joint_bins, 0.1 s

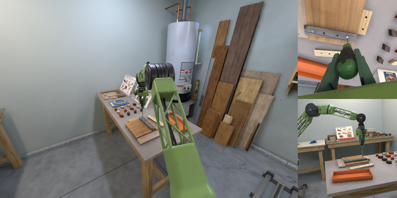R joints -3 44 65 0 71 -134, 1023 51 208, 0 0 -100, 68 73 0, 32. Torso joints 552. Base. Camera 31 177 670, 91 -17 -38, -19 -98 0

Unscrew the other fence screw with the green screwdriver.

128 128 128 128 128 158 57 128 128 128 128
